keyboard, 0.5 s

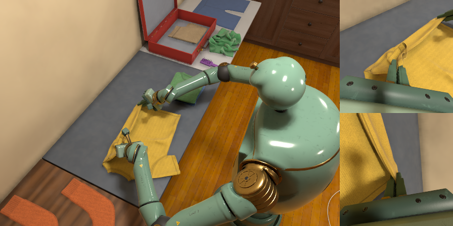R -143 1039 903, -73 64 23, -59 -77 24, 3. L -195 1002 625, -41 68 61, 91 23 35, 3. Base. Camera 1862, 1 78 63, 100 -1 0

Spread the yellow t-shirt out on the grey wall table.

R> d8 f8 s2 i1 q1 z2 L> d21 f23 s9 e3 l2 z3
